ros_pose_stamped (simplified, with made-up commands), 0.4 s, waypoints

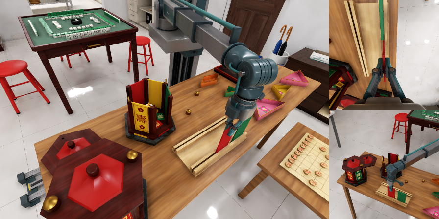R 203 916 137, -1 3 -100, -22 97 3, 3. Base. Camera 574 1157 577, -31 -65 -69, -92 39 5
pose: {position: {x: 0.2035, y: 0.9165, z: 0.1369}, orientation: {x: 0.112, y: -0.994, z: -0.015, w: 0.002}}
gripper: {position: 0.0028}
base: {forward: 0.0000, left: 0.0000, turn_left: 0.000}

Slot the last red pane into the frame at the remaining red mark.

pose: {position: {x: 0.2217, y: 0.9005, z: 0.2223}, orientation: {x: -0.115, y: -0.993, z: -0.015, w: -0.002}}
gripper: {position: 0.0000}
base: {forward: -0.0001, left: 0.0000, turn_left: 0.000}
